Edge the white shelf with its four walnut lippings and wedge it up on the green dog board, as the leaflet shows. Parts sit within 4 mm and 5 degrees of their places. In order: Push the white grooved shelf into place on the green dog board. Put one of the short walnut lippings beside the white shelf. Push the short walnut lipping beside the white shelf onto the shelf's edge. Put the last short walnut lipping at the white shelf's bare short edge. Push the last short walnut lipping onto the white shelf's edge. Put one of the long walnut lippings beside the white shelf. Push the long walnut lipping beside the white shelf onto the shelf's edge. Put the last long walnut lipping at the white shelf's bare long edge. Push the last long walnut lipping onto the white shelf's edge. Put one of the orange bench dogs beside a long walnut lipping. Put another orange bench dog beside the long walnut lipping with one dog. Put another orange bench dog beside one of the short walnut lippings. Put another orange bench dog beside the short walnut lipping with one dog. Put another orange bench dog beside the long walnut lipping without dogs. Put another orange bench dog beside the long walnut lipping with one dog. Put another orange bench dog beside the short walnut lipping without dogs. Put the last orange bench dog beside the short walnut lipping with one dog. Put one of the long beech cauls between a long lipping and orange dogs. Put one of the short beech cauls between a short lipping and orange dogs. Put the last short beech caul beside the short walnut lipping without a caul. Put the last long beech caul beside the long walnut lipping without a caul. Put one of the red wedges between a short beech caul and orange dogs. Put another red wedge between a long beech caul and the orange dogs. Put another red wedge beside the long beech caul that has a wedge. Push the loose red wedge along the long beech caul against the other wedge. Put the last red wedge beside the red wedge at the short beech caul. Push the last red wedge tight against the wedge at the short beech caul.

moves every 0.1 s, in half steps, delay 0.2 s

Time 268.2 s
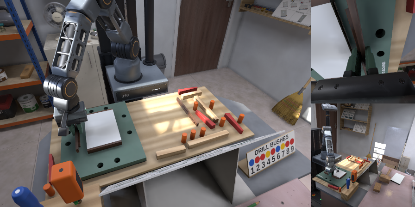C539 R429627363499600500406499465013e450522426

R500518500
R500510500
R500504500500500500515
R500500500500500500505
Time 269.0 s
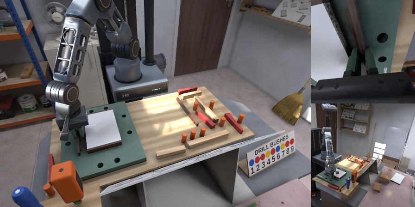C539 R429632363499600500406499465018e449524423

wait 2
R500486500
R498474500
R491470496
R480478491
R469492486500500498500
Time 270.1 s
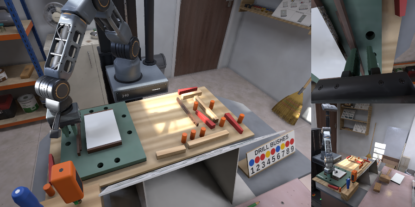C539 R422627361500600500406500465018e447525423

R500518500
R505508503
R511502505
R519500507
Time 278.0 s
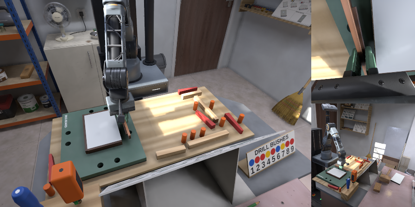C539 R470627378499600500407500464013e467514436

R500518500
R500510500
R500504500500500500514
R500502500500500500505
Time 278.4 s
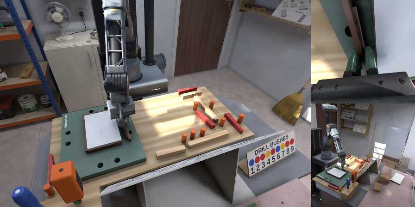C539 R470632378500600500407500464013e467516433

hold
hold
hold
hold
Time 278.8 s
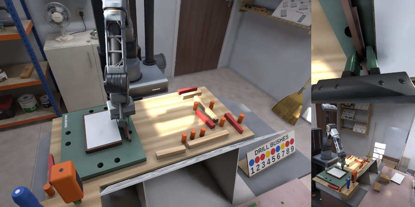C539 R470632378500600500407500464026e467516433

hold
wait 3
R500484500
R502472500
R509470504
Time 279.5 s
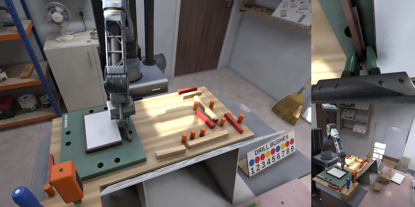C539 R470632378500600500407500464018e467516433

R521478507
R532492510500502500500
R536504511
R525522508
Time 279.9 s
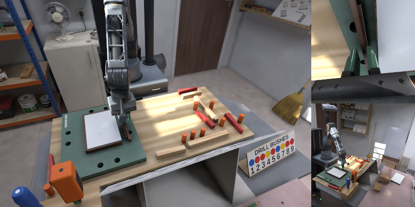C539 R472627379499600500407500464018e467514437

R510532502
R500528500
R498516500
R492508498
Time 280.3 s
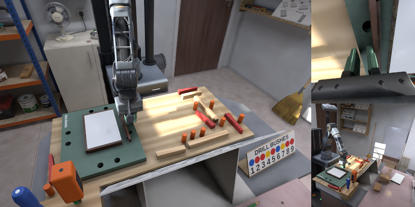C539 R477630381499600500406499465018e469515435

R487504495
R482500491
R477498492
R477500492
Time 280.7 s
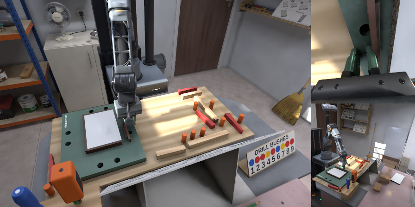C539 R475633380500600500406500465018e469516433

R479500493
R485500494
R491500496
hold
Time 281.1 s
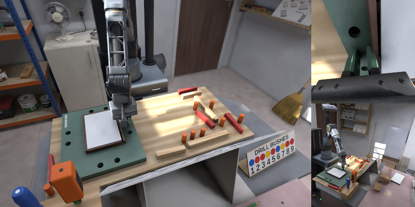C539 R471632378500600500406500465018e467516432

R498500500
hold
R498500500
hold
R500500500
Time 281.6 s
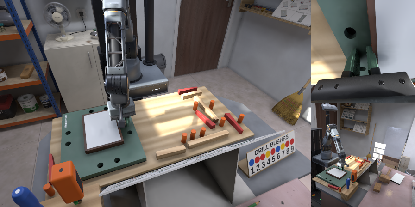C539 R470632378500600500406500465018e467516432

R504498501
R506488501
R505472503
R516454508
R540438514
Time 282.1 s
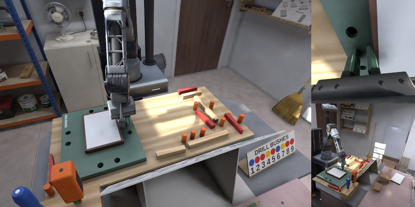C539 R470630378500600500406500465018e467515434

R568438526500500500512
R594452537
R611472543
R619488545
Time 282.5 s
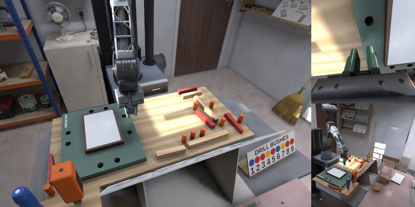C539 R483618383499600499406499465019e470511446

R618496547
R620500547
R620502547
R622502546
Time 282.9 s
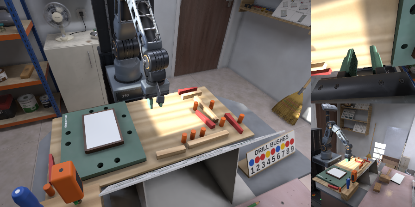C539 R505616391499600499406499465030e474510449

R620502545
R622506548
R615514544
R602522539
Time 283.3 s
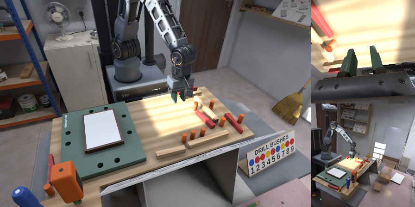C539 R530616401499600499406499465030e483512449

R575530530
R543532517
R519526507
R506514500
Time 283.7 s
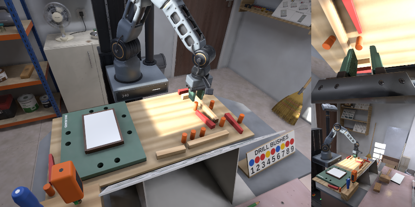C539 R549621409499600499406499465030e494516447

hold
R500500500
hold
R500510500
R498526500
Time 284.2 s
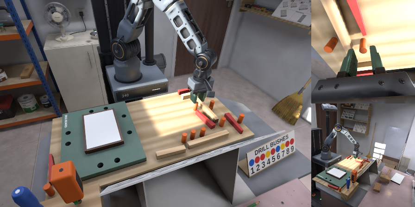C539 R550624409500600500406500465030e497518446

R498532500
R500528500
R500518500500500498483
R500510500
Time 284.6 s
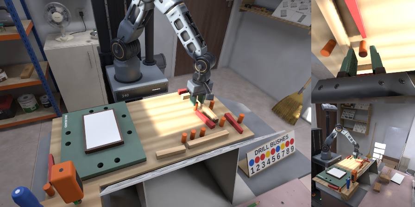C539 R550628409500600500406500465030e499519445

R500504500500500500500
hold
hold
hold
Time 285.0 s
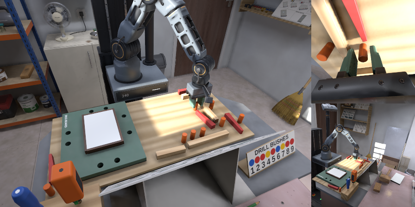C539 R550631409500600500406500465024e500520444

hold
hold
R500500500500500500494
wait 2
R498480500
R494460499
R476436496
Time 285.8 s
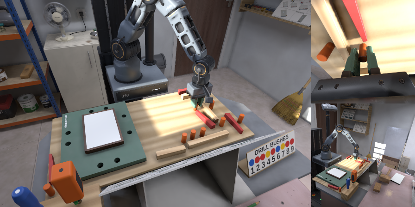C539 R550630409500600500406500465018e500520444

R453426490
R420434482
R394454477
R379476473
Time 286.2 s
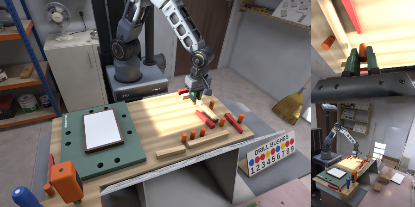C539 R544617407501600500406500465018e488513450

R373490471
R371498471
R371500471
R369502472
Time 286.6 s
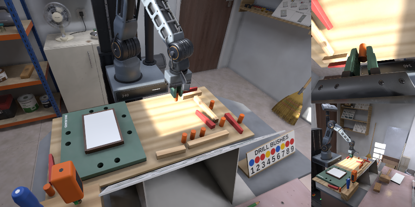C539 R518612402501600500406501465018e475509455

R371502473
R371506471
R375512472
R389524475
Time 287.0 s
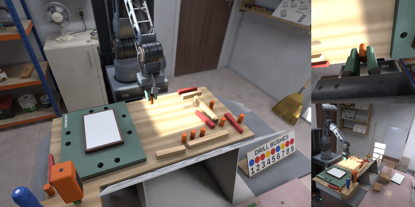C539 R495612397501600500406501465018e469508458

R410534481
R443540487
R473536493
R490524498
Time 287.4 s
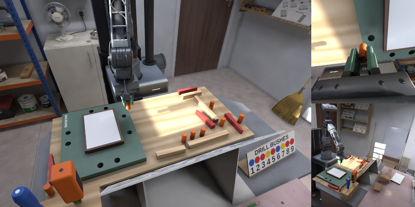C539 R470617392501600500406501465018e466509453

hold
hold
hold
R500510500
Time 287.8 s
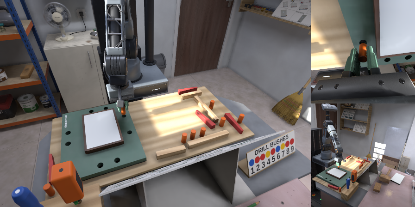C539 R468621391500600500406500465018e466510450

R500518500
R500520500
R500516500
R500516500498500500500
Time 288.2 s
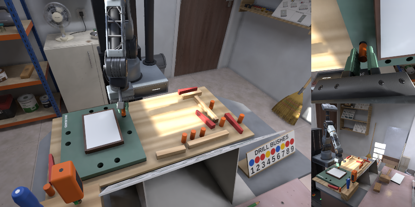C539 R468624391500600500406500465018e466510448

R500520500
R500520500
R500516500500500500515
R500510500500500500506
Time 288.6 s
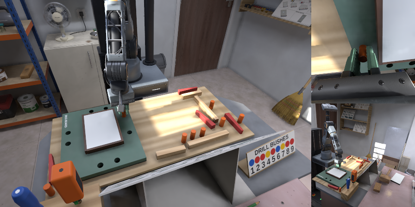C539 R468628391500600500406500465018e466511445

hold
hold
hold
hold
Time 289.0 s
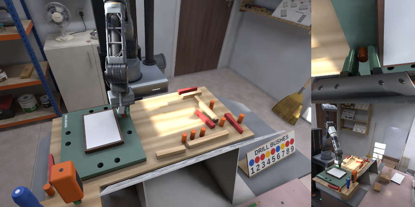C539 R468630391500600500406500465024e466512443

R500482500
R502462500
R511450499
R525448498
R557456494
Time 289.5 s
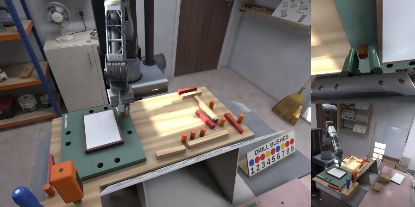C539 R468624391500600499406500465024e466510449

R589468492500500500506
R612480490
R625488489
R628496492
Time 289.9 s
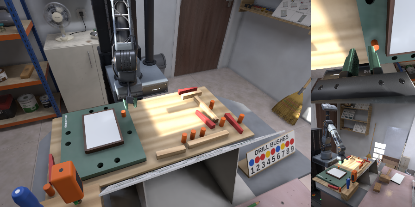C539 R482616390499600499406499465024e469509452

R631500490
R631500490
R631500490
R631502490
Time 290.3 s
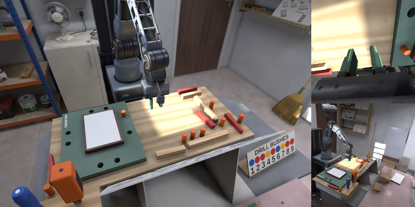C539 R509615388499600499406499465030e478512446

R631502490
R631502490
R631504490
R629508490
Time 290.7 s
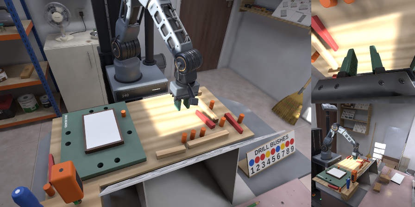C539 R533615386499600499406499465030e488516441

R627512489
R614522490
R597532492
R564536494
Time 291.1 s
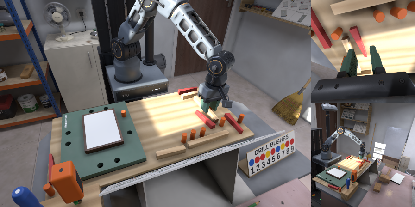C539 R559616384499600499406499465030e503526435

R532534496500500498500
R509522498
hold
hold
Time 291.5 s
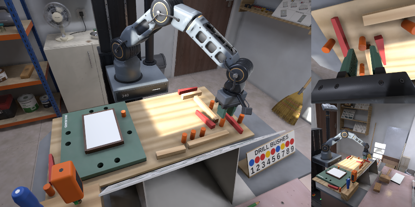C539 R574623383500600499406499465030e513537431

hold
R500516498
R500532500
R500534500
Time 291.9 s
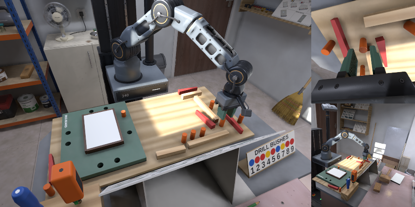C539 R574624383500600499406500465030e513537431

R500524500500500500483
R500514500
hold
R500502500
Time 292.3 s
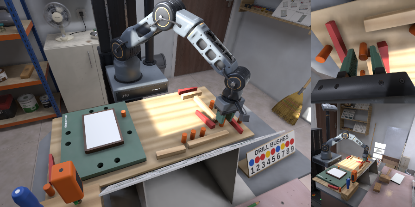C539 R574630383500600499406500465030e515539430

hold
hold
hold
hold
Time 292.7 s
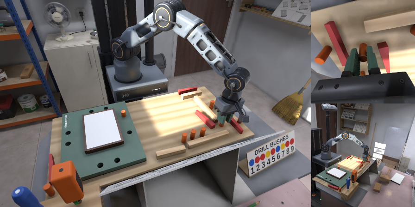C539 R574631383500600499406500465018e515539430

R500500500500500500494
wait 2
R498482500
R494462499
R474436495
R451426491
R419430487
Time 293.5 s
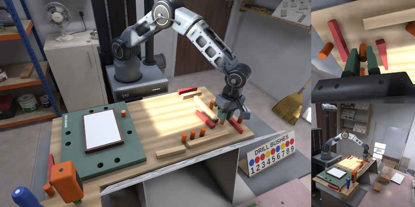C539 R572624383500600499406500465018e512535431

R393448483
R377470479
R371486479
R369496479
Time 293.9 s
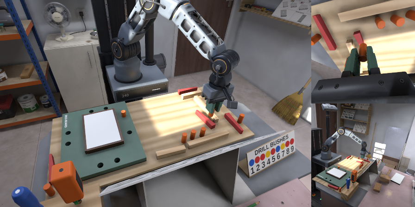C539 R555612380501600499406500465018e502526434

R369500479
R369500479
R369500479
R367500478
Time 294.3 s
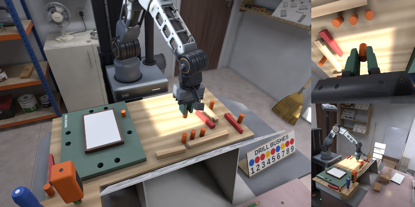C539 R525611375501600500406500465018e485517437

R367504478
R370508477
R374514478
R387526481
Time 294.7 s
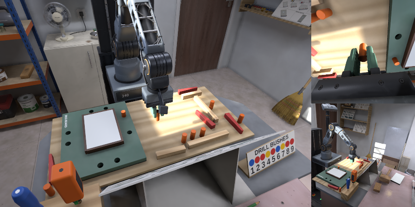C539 R501612371501600500406501465018e477514438

R406538486
R440542491
R470536494
R492522498
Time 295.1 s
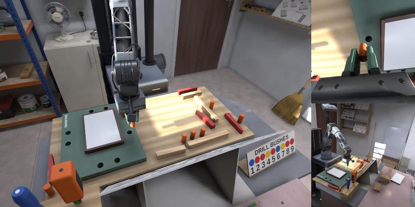C539 R479617368500600500406500465018e470515436

R498508500
hold
hold
R500512498
R500520498
